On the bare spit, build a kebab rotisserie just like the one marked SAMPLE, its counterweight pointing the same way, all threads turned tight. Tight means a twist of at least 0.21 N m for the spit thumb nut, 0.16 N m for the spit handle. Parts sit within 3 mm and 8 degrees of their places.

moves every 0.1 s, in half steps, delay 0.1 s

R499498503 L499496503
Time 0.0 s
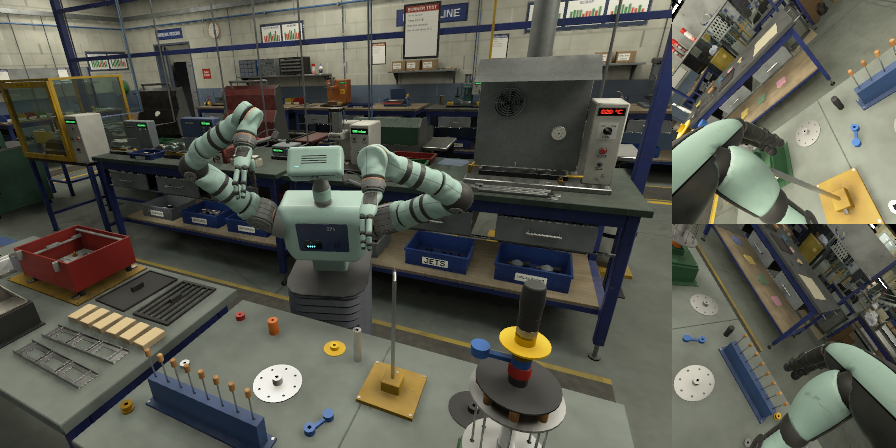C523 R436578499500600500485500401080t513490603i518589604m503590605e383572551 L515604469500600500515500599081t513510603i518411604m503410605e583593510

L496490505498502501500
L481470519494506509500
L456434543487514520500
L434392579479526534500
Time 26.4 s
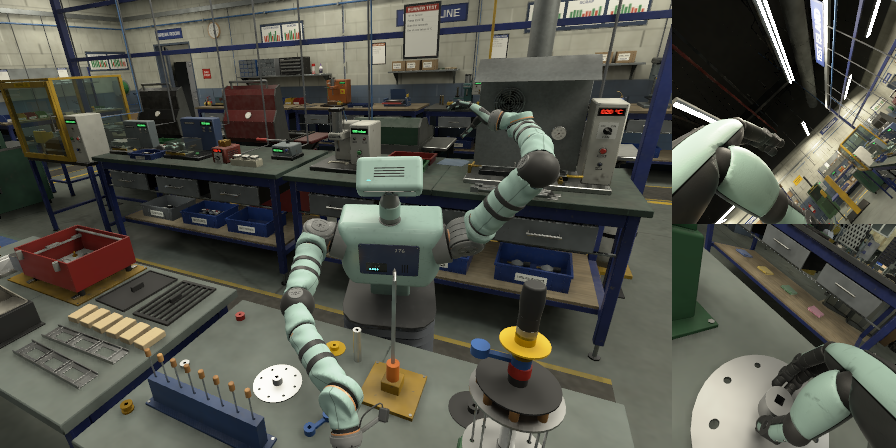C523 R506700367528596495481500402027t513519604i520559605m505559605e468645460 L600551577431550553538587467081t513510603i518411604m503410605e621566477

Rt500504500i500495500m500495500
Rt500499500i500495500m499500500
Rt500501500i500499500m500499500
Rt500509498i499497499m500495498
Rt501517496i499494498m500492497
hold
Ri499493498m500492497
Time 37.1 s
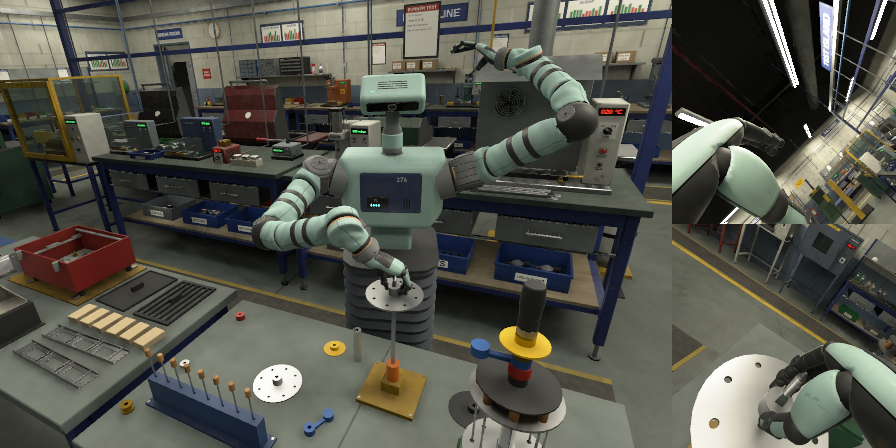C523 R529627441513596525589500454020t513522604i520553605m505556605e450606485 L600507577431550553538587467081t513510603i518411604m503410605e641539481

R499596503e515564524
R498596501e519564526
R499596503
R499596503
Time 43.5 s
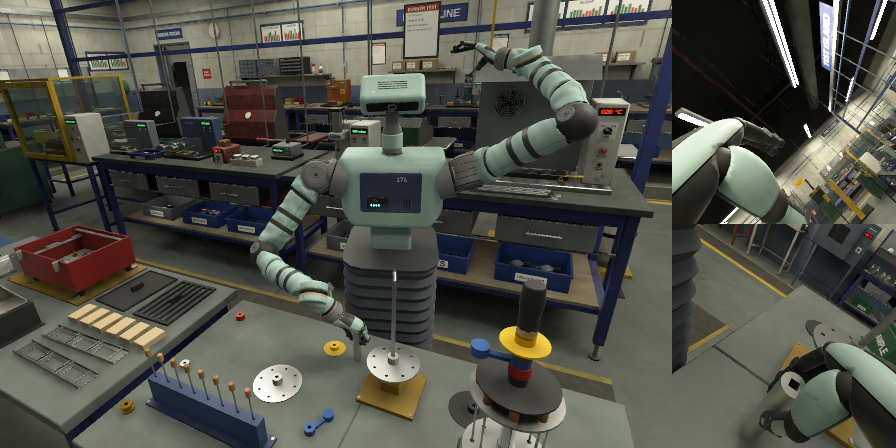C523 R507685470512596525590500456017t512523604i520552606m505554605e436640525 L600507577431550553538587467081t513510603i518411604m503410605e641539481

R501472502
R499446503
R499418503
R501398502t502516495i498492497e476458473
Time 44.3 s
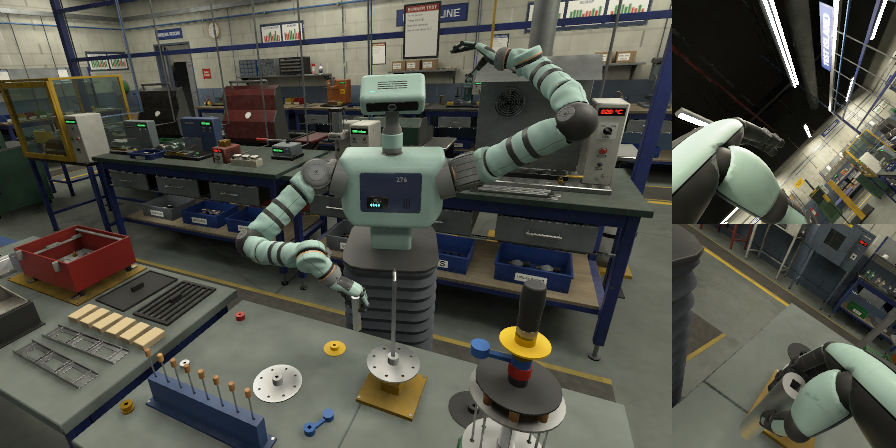C523 R507654470512596524590500456016t513524604i521552605m505553605e428627518 L600507577431550553538587467081t513510603i518411604m503410605e641539481

R506392494i497489496m500491496
R510396486
R516398481e511440449
R521400473
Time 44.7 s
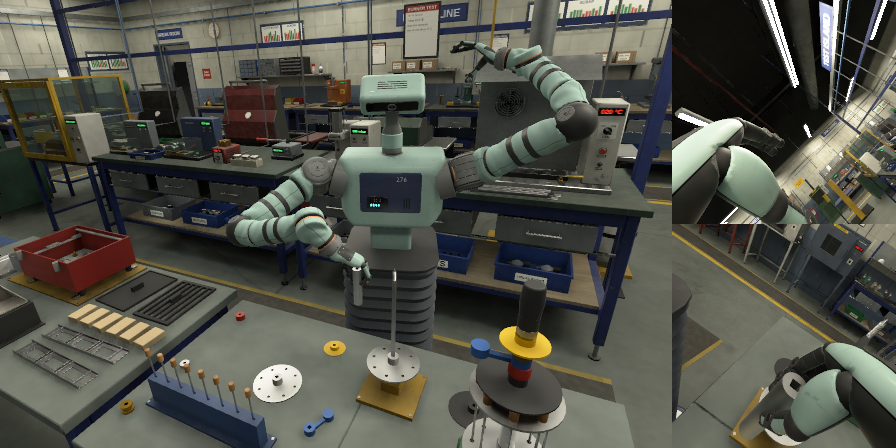C523 R509631468512596524590500456016t513524605i520552606m505553605e425612508 L600507578431550553538587467081t513510603i518411604m503410605e641539481

R526406465
R530408460
R534408456500500500500
R535410455
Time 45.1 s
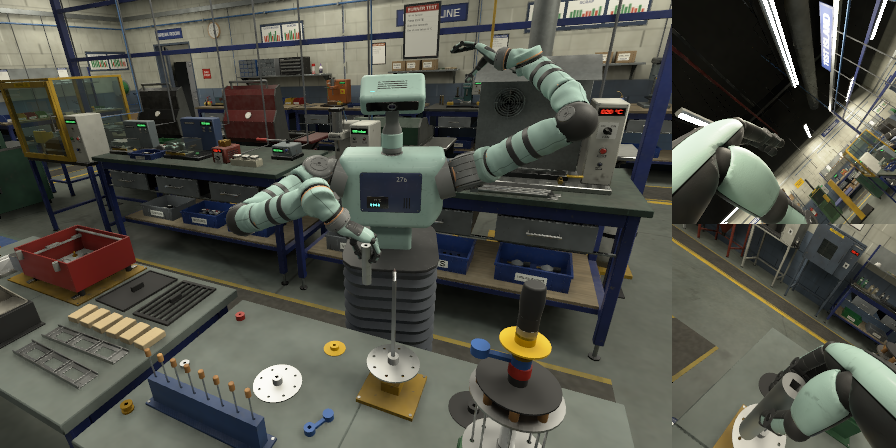C523 R515611460512596525590500456016t513524605i520552606m505553605e431598496 L600507577431550553538587467081t513510603i518411604m503410605e641539481

R535410455
R533408454e554442457
R533410454
R532416457
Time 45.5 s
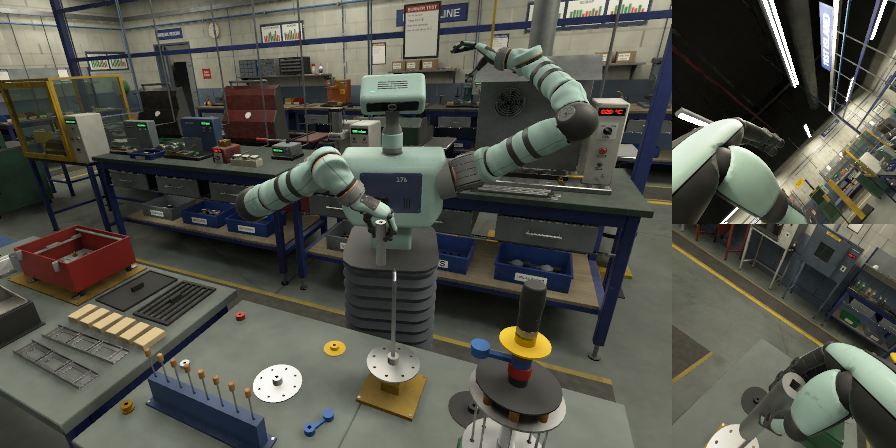C523 R523591449512596526590501456016t513524605i520552606m505553605e442584485 L600507577431550553538587467081t513510603i518411604m503410605e641539481

R527444464t501519493
R521480473
R509516485
R499540498
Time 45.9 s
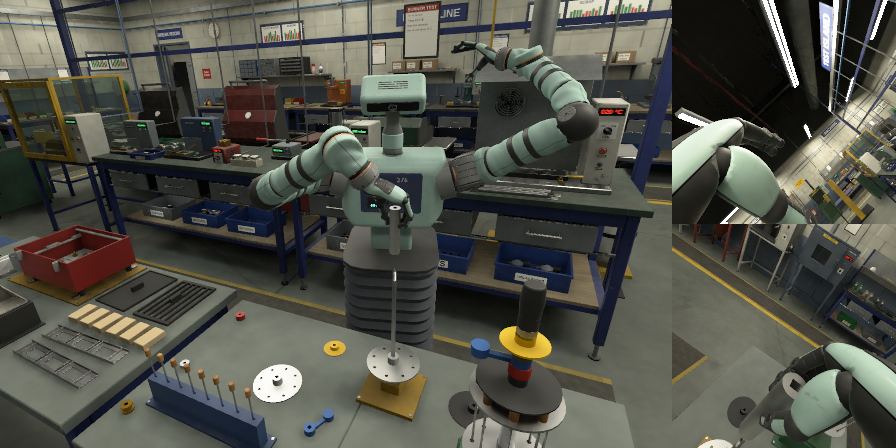C523 R529583441512596526590501456016t512524604i520552605m505553605e452575480 L601507577431550553538587467081t513510603i518411604m503410605e641539481

R495530503
hold
hold
hold
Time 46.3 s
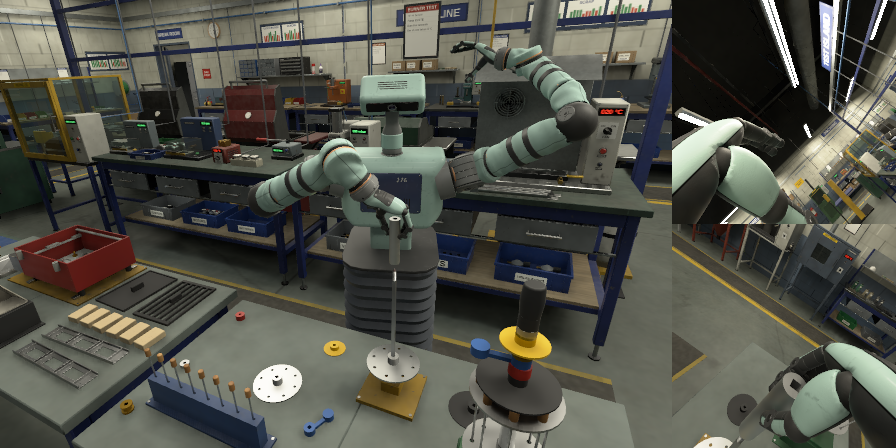C523 R528588441512596525590500456016t512524604i520552605m505553605e452579480 L600507577431550553538587467081t513510603i518411604m503410605e641539481

R499508503500496500500
R499520503500494500500
R498526501500496500500
R497526502
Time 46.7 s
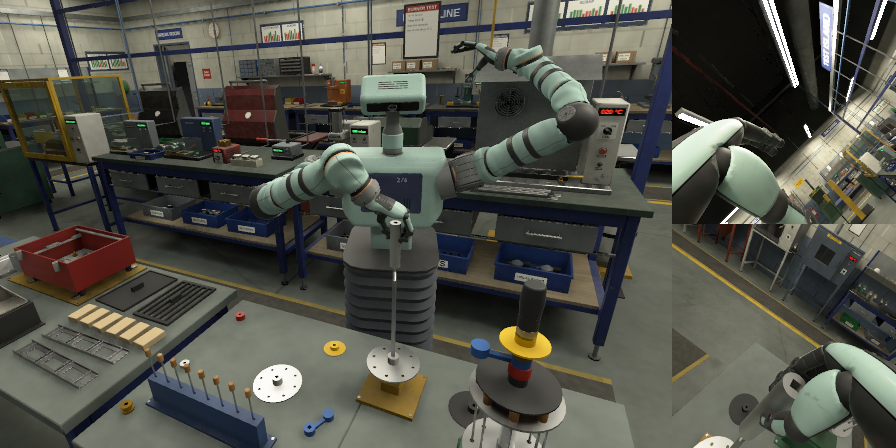C523 R529591441511596525591500458016t512524604i520552605m505553605e452581480 L601507577431550553538587467081t513510603i518411604m503410605e641539481

R498524504
R500524504
R500526504
R500524504
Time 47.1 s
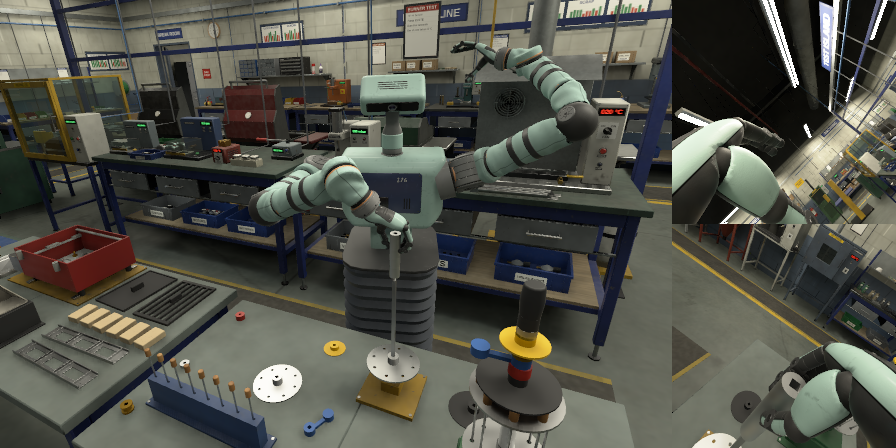C523 R529598441511596525591500459016t512524604i520552605m505553605e451585480 L600507577431550553538587467081t513510603i518411604m503410605e641539481

R500518504
R498512504
R498506504
hold
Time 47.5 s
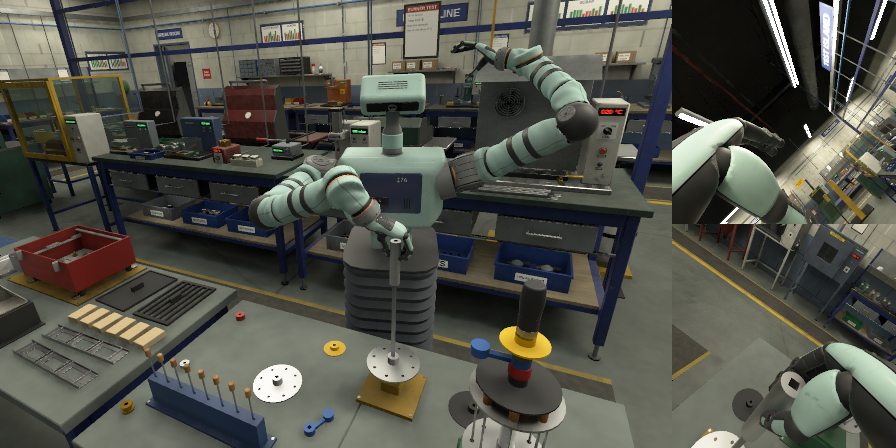C523 R529602441511596525591500459016t512524604i520552605m505553605e451588481 L600507577431550553538587467081t513510603i518411604m503410605e641539481

hold
hold
R499518503
R498542501
R497564502
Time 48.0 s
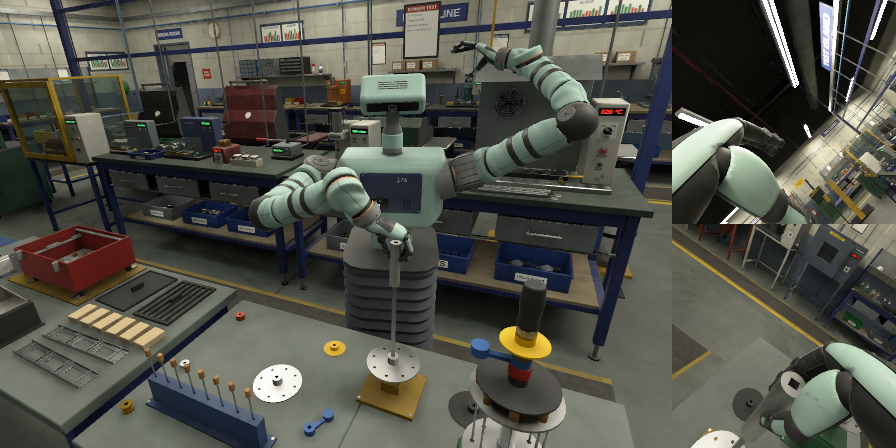C523 R529604441511596526591500459016t512524604i520552605m505553605e451590481 L600507577431550553538587467081t513510603i518411604m503410605e641539481

R498580504
R499586503
R499586503e506566517
R499588503
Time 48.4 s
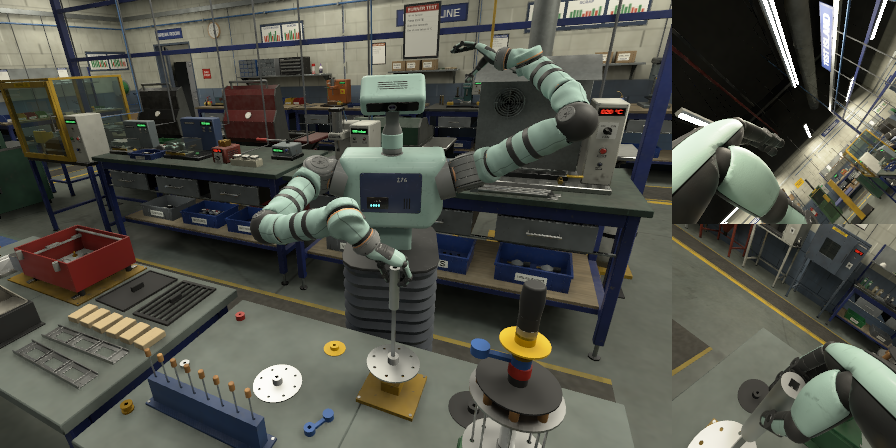C523 R529621441511596526591500459016t512524604i520552605m505553605e450601483 L600507577431550553538587467081t513510603i518411604m503410605e641539481

R500588504
R499588503
R499584503
R499572503
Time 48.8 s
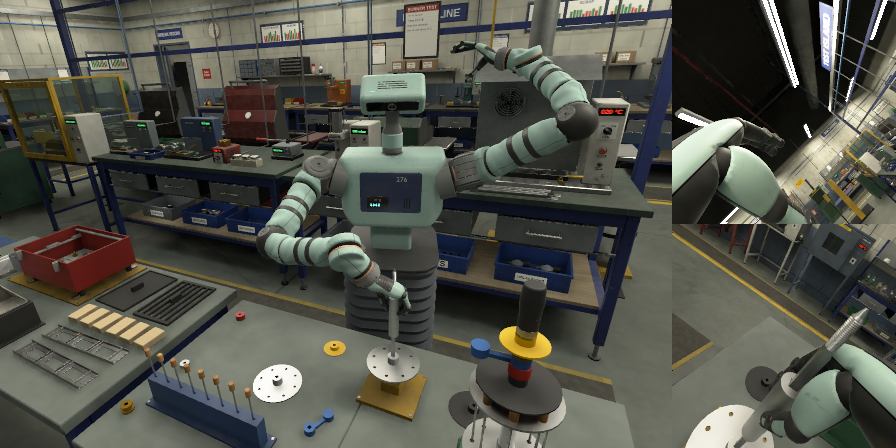C523 R529641441511596526591500459016t512523604i520551605m505553604e452614488 L600507577431550553538587467081t513510603i518411604m503410605e641539481

R499558503
R499536503
R499516503
R499504503
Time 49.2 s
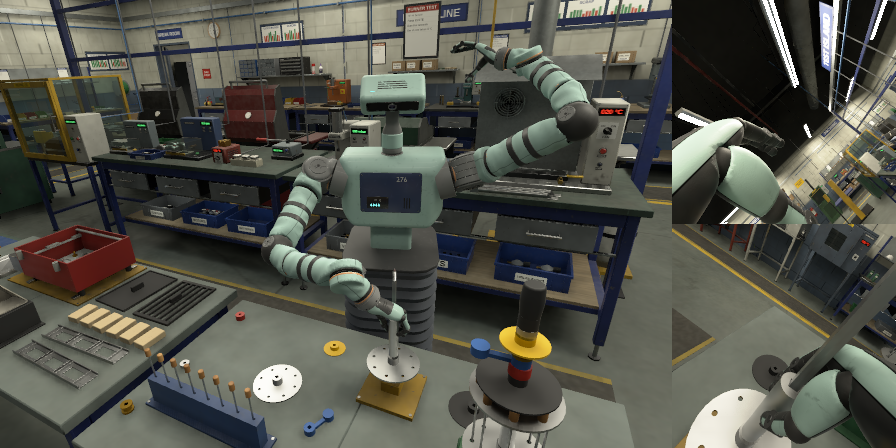C523 R529655441511596526591500459016t512523604i520551605m505553604e453622491 L600507577431550553538587467081t513510603i518411604m503410605e641539481

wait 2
Rt501510498i500495499m500496499
Rt500499500i500499500m500499500
Ri500501500m500501500
Rt500499500i499502500m500502500
Rt500499500i499503500m500503500
Rt500498500i500503500m500503500
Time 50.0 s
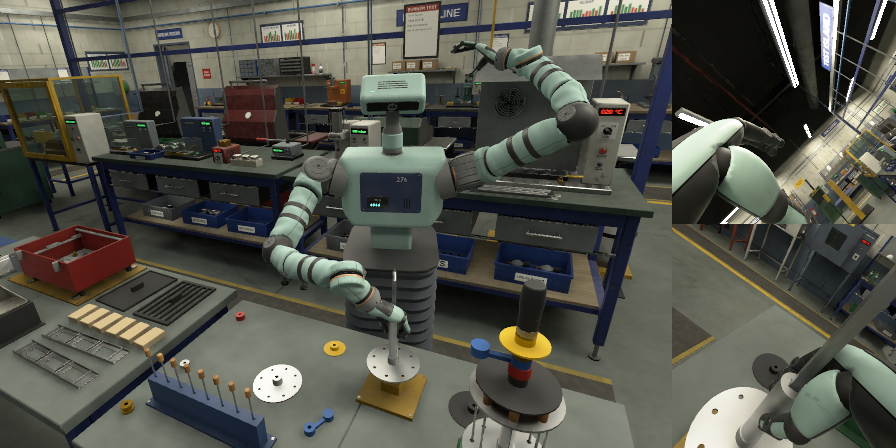C523 R529656441511596526591500459020t512521605i520553606m505555605e454622491 L600507577431550553538587467081t513510603i518411604m503410605e641539481

Rt500493500i500509500m500508500
Rt501494500
R499496503t501497500i500506500
hold
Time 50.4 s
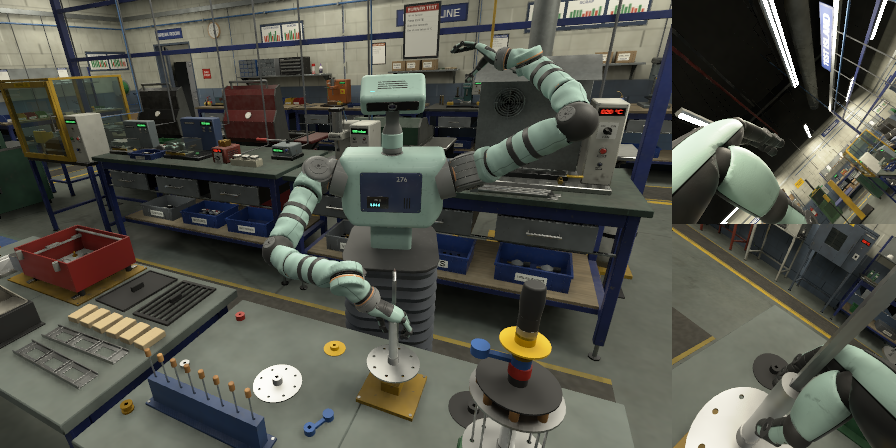C523 R529656441511596526591500459034t512516605i519562606m505562605e454622491 L600507577431550553538587467081t513510603i518411604m503410605e641539481

R498492501
R495478496
R489462486
R476460465
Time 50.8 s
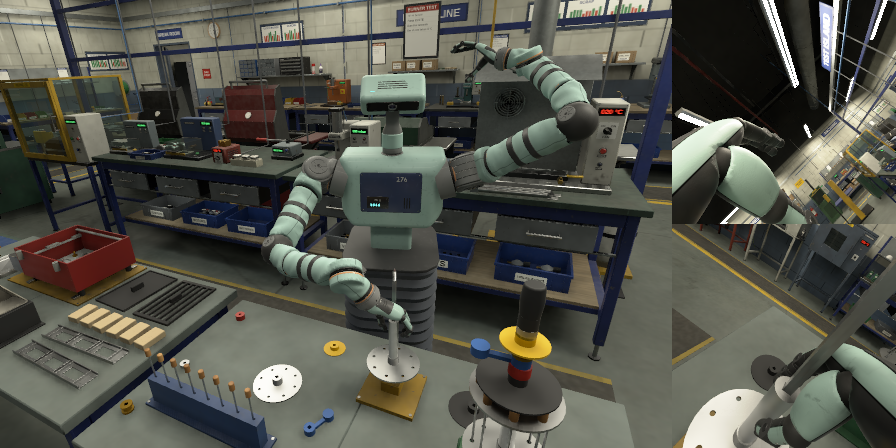C523 R529653440511596526591500459035t513516604i520563606m505563605e453621490 L600507577431550553538587467081t513510603i518411604m503410605e641539481

R460468450t500498500i500502500m500502501
R436496469
R416526498
R408540515
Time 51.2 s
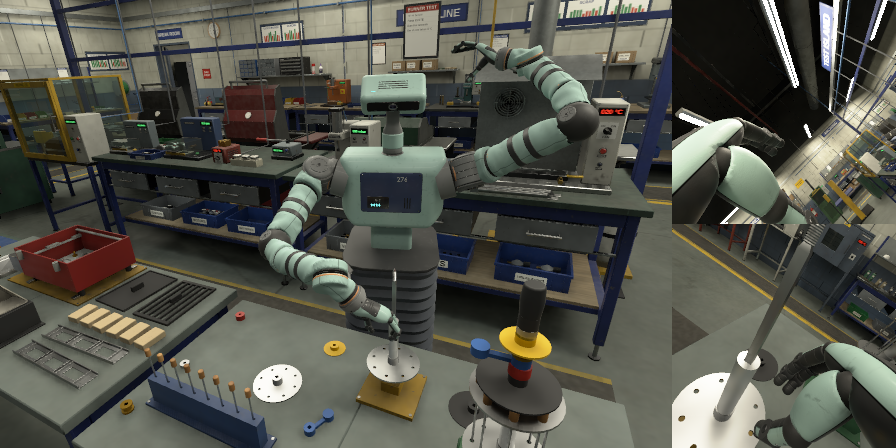C523 R518650432511596526591500459038t512514604i520565606m505565606e452616488 L601507577431550553538587467081t513510603i518411604m503410605e641539481

R407544520
R408546522
R408546519
R408546519500502500500 L501498502
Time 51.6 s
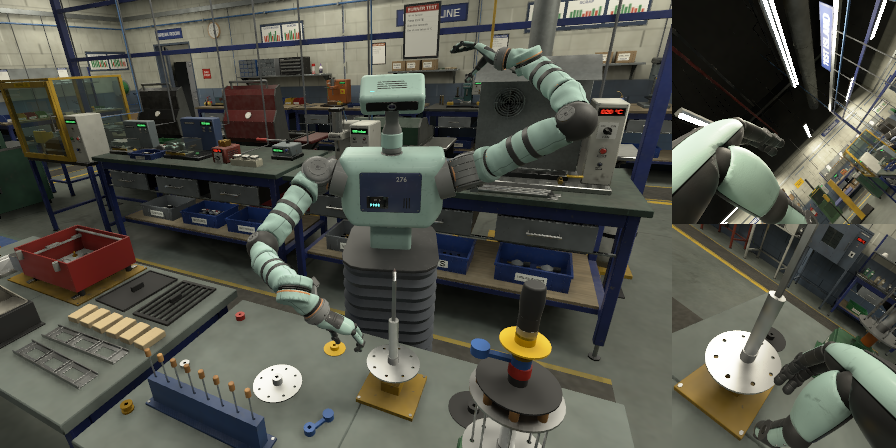C523 R497660436512596525591500459038t512514604i520565606m505565606e442621497 L600507578431550553538587467081t513510603i518411604m503410605e641539481

R407544517
R408544519
R408546519
R408546519
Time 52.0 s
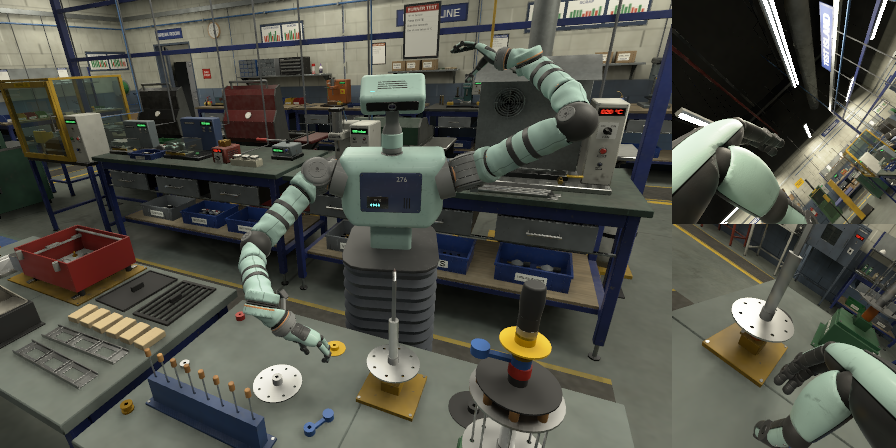C523 R477671440512596525591499458038t512514604i520565606m505565606e435624506 L600507577431550553538587467081t513510603i518411604m503410605e641539481

R408544519
R410544518499502503500
R410544518
R425534516
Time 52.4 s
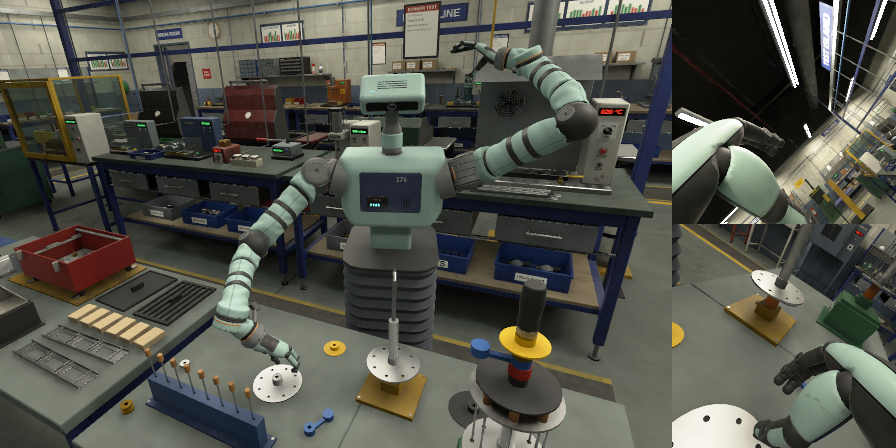C523 R457682443512596525590500457038t512514604i520565606m505565606e432625510 L600507578431550553538587467081t513510603i518411604m503410605e641539481

R446524512
R474512507
R492502503
hold
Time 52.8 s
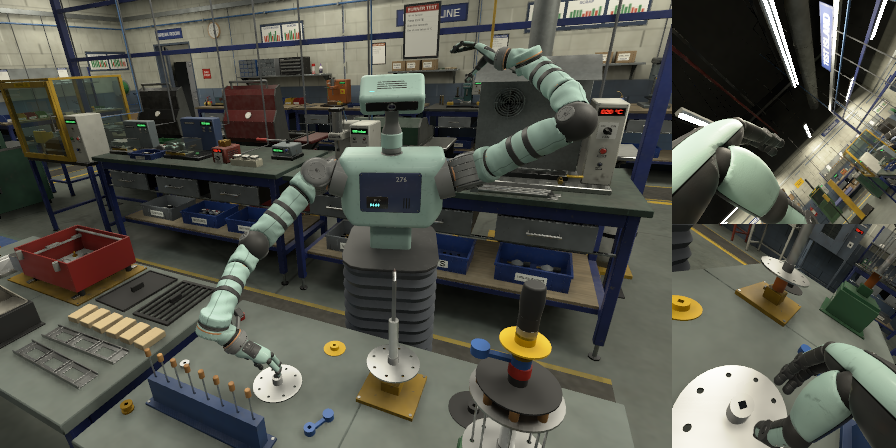C523 R447687445512596525590500457038t512514604i520565606m505565606e432625510 L600507577431550553538587467081t513510603i518411604m503410605e641539481

R503496501500500500500
hold
R502498503
R505506509
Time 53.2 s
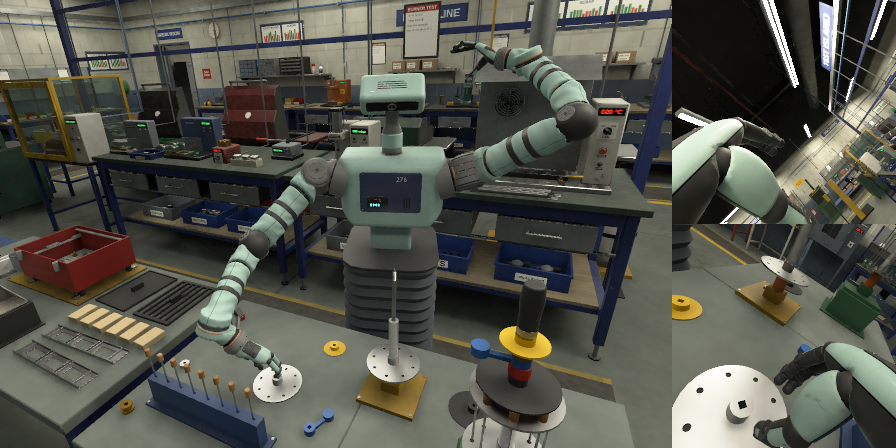C523 R447687445512596525590500457038t512514604i520565606m505565606e433625510 L600507578431550553538587467081t513510603i518411604m503410605e641539481

R509516515500502500500
R515528521
R517536524
R513534520
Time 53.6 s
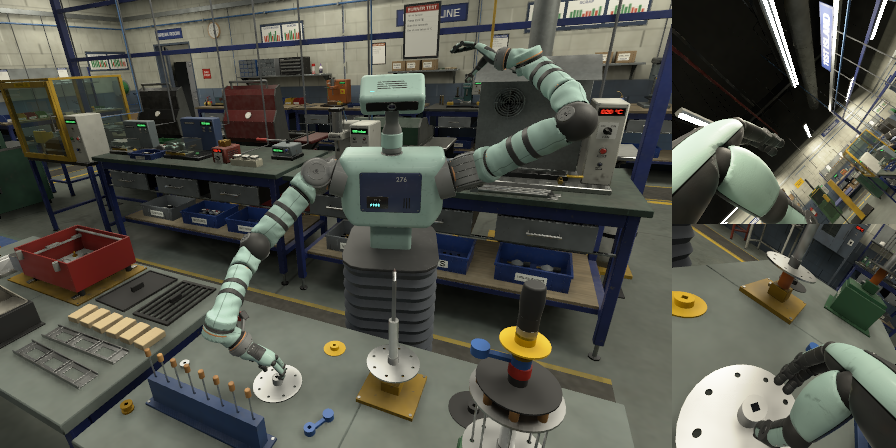C523 R449692448512596525590500456038t512514604i520565606m505565606e433628513 L600507578431550553538587467081t513510603i518411604m503410605e641539481

R506530510t500503500i500496500m500496500
R503524505t500506500i500494500m500494500
R502514503i500494500m500494500
R499506503t500505500i500494500m500494500
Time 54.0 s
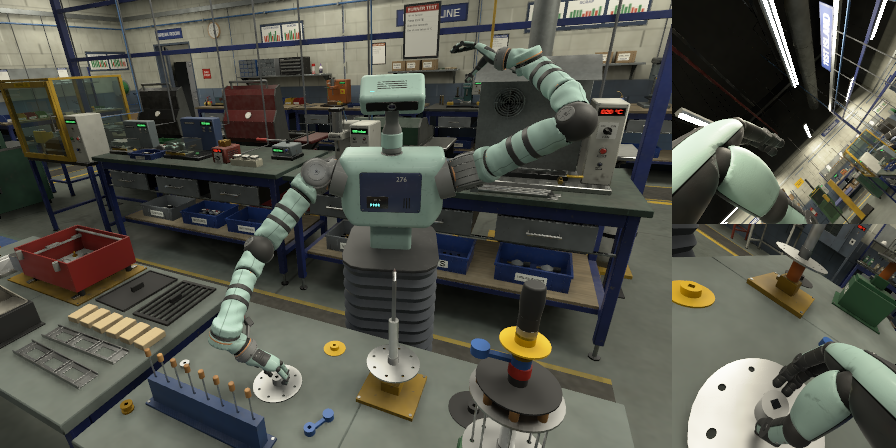C523 R451698450512596525590500456030t512518604i520560606m505561606e435631514 L600507577431550553538587467081t513510603i518411604m503410605e641539481

Rt500504500i500494500m500494500
Rt500499500i500494500m500494500
Ri500493500m500499500
Rt500506499i500497499m500497498
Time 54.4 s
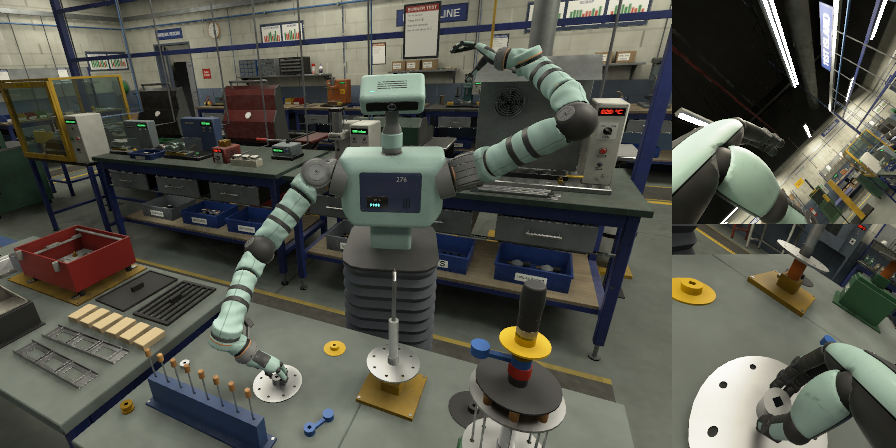C523 R451699450512596525590500456024t513518605i520554606m505555606e435632513 L600507578431550553538587467081t513510603i518411604m503410605e641539481

Rt501516497i500496498m500494497
Rt502521494i499494497m500492496
Ri499492498m500492497
Rt501519494i498491497m500490496
Ri498490497
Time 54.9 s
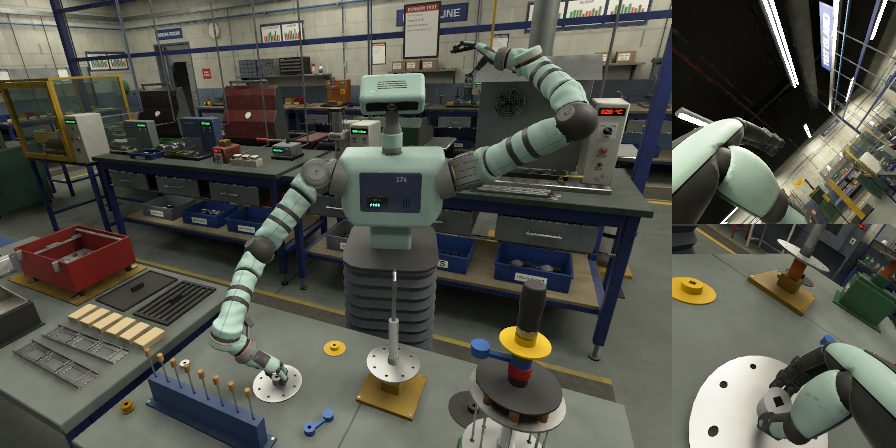C523 R450699450512596525590500456020t513521604i520554606m506555605e435632513 L600507577431550553538587467081t513510603i518411604m503410605e641539481

hold
hold
Rt502520494m499489496
hold
R500496500t502521494i499490497
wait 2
R501496502
hold
R501492502
R501472502
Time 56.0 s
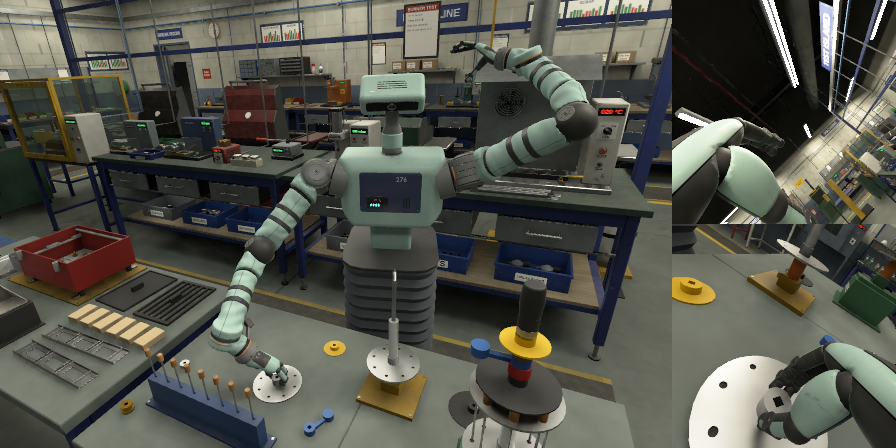C523 R450699450512596525590500456020t513521605i520553606m505555605e435632513 L600507577431550553538587467081t513510603i518411604m503410605e641539481

R501446502500502500500
R499418503500506500500
R498400501500510500500
R499394503499514498500
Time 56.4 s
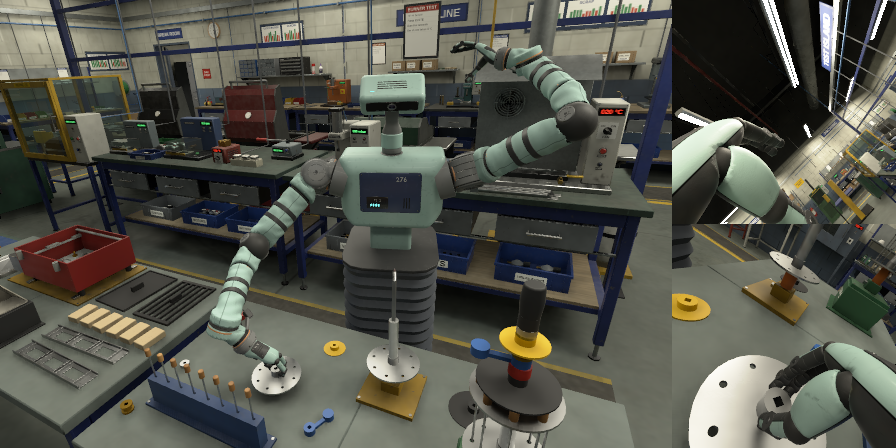C523 R451689450512596525589500454020t513521605i520553606m505555605e430629517 L600507577431550553538587467081t513510603i518411604m503410605e641539481

R501392502501516497500
R500392500502516499500
R500392500502516499500
R501392502501516497500
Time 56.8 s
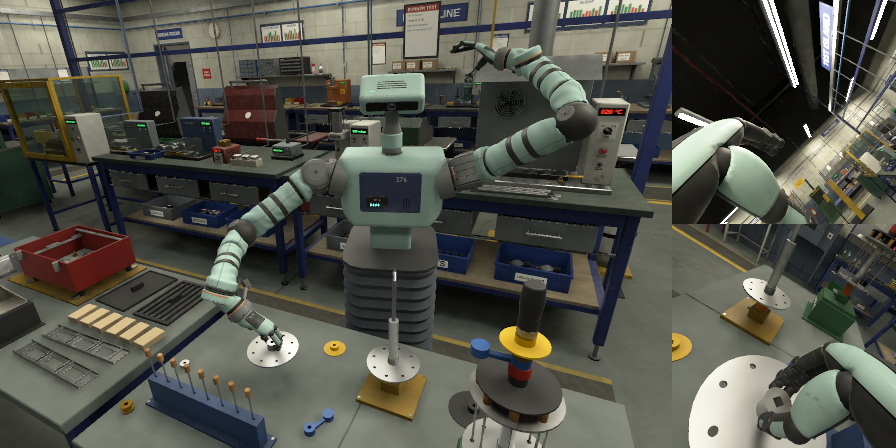C523 R450666450515596523583501444020t513521605i520553606m505555605e420619523 L600507578431550553538587467081t513510603i518411604m503410605e641539481

R501392502501516497500
R501394502500516500500
R504396502500516500500
R513402502501516497500
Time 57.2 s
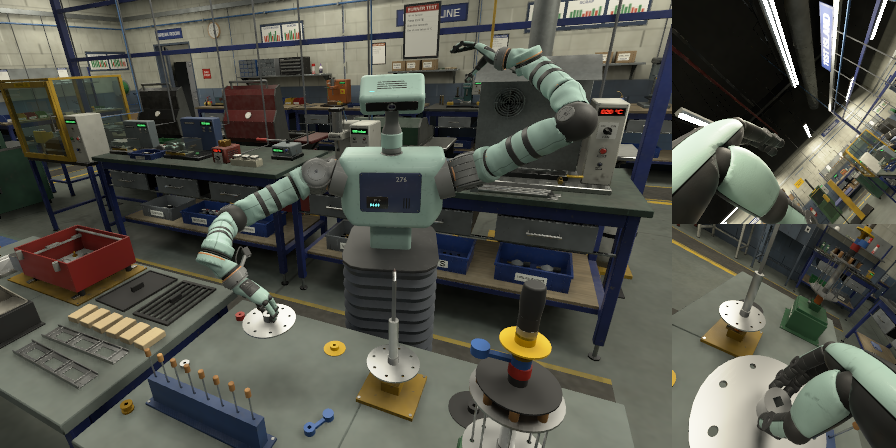C523 R451643450517596521576501434020t513521605i520553606m505555605e414608526 L600507577431550553538587467081t513510603i518411604m503410605e641539481

R525410499501516497500
R540420496500516500500
R555430494500516500500
R570440492500516500500
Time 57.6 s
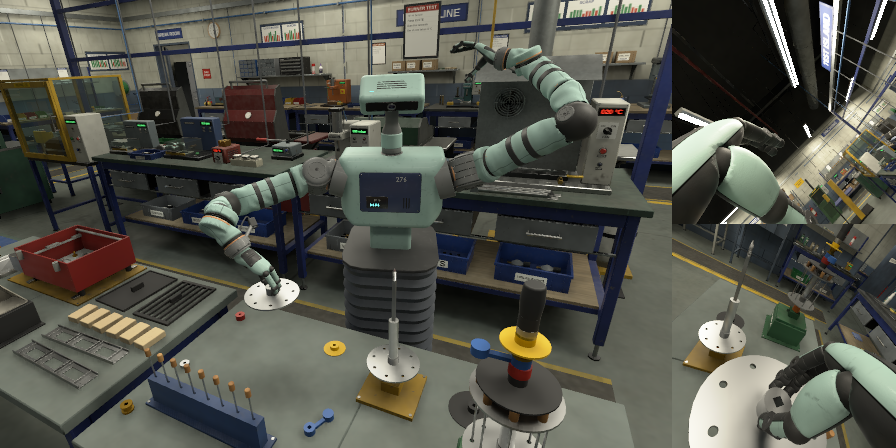C523 R456624450520596519567500426020t513521605i520553606m505555605e411598526 L600507578431550553538587467081t513510603i518411604m503410605e641539481

R582448492499516498500
R589454492499516498500
R594456491499516498500
R597458489499516498500
